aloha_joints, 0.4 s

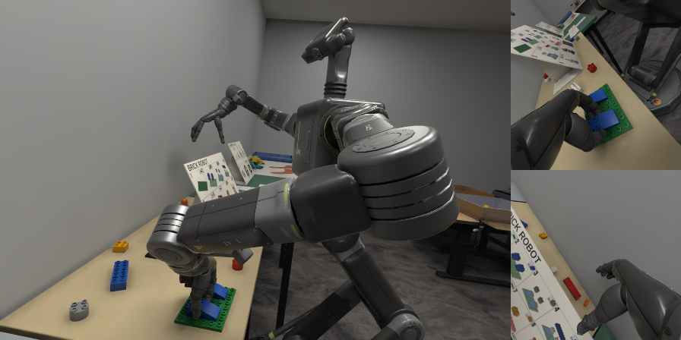R joints 119 80 -97 127 86 -73 36, 390 -297 320, 0 0 -100, 97 23 0, 96, tips 15 -12 123, 21 106 124, 4 106 125, -13 107 122, -28 104 102. L joints 63 72 -90 101 117 -58 -90, 328 302 25, 0 0 -100, 19 98 0, 26, tips 15 -25 124, 24 -65 125, 7 -66 124, -10 -43 56, -22 -42 51. Torso joints 306. Base. Camera 290 777 390, -10 -98 -16, -99 8 10
[1.103, 1.263, -1.567, 1.757, 2.050, -1.021, -1.575, 0.27, 0.015, -0.025, 0.124, 0.024, -0.065, 0.125, 0.007, -0.066, 0.124, -0.010, -0.043, 0.056, -0.022, -0.042, 0.051, 2.082, 1.395, -1.685, 2.213, 1.494, -1.276, 0.625, 1.00, 0.015, -0.012, 0.123, 0.021, 0.106, 0.124, 0.004, 0.106, 0.125, -0.013, 0.107, 0.122, -0.028, 0.104, 0.102, 0.306, 0.000, 0.000, 0.000]

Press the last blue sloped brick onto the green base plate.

[1.103, 1.271, -1.562, 1.767, 2.045, -1.026, -1.564, 0.33, 0.016, -0.022, 0.124, 0.025, -0.069, 0.125, 0.008, -0.068, 0.124, -0.010, -0.043, 0.056, -0.022, -0.042, 0.051, 2.085, 1.398, -1.682, 2.217, 1.496, -1.280, 0.625, 1.00, 0.015, -0.012, 0.123, 0.021, 0.106, 0.124, 0.004, 0.106, 0.125, -0.013, 0.107, 0.122, -0.028, 0.104, 0.102, 0.306, 0.000, 0.000, 0.000]
